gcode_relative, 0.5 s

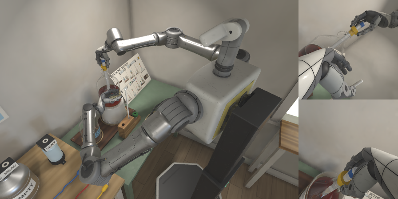R 740 158 487, 0 3 -100, 97 25 0, 34, tips 14 23 134, 25 74 135, 7 73 136, -11 68 132. L 564 187 371, -26 -97 0, -97 26 0, 41, tips 14 -22 134, 25 -79 135, 6 -79 135, -11 -79 132. Base. Camera -186 598 1107, 54 -49 -69, -67 -74 0

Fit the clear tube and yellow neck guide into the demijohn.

T1 G91 G1 X-0.4 Y0.4 Z-6.5 A0.0 B0.0 C0.0 S18.9
T2 G91 G1 X0.0 Y0.0 Z0.0 A0.0 B0.0 C0.0 S41.0
